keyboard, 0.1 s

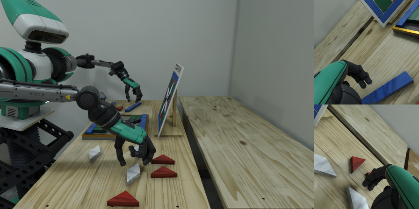R -65 310 507, 1 100 0, 98 -1 19, 47, tips 15 16 125, 24 78 125, 7 78 125, -10 40 66, -22 40 59. L -145 304 1171, -1 100 0, -95 -1 31, 35, tips 15 -22 124, 24 -72 125, 7 -72 125, -10 -40 66, -22 -39 60. Base. Camera 1155, 0 27 96, 100 0 0

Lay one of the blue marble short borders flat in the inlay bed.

L> f1
